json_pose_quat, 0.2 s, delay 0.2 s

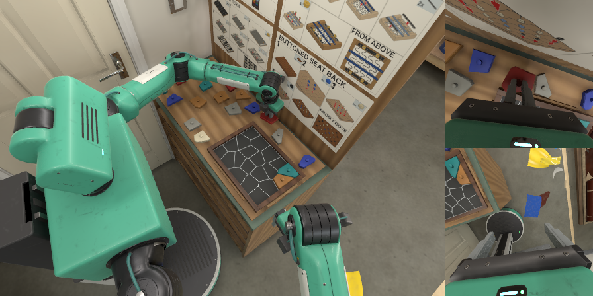R 402 -288 297, 0 0 -100, 0 -100 0, 110. L 691 220 92, 17 5 -98, 30 -95 1, 12. Base. Camera 215 -320 965, 21 47 -86, 90 -44 -2
{"right": {"position": [0.402, -0.288, 0.297], "rotation": [0.000, -1.000, 0.000, 0.001], "gripper": 0.110}, "left": {"position": [0.691, 0.220, 0.092], "rotation": [0.011, -0.984, -0.154, -0.089], "gripper": 0.012}, "base": [0.000, 0.000, 0.000]}

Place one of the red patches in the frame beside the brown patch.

{"right": {"position": [0.403, -0.288, 0.297]}, "left": {"position": [0.635, 0.128, 0.096], "rotation": [0.010, -0.987, -0.132, -0.089], "gripper": 0.000}}
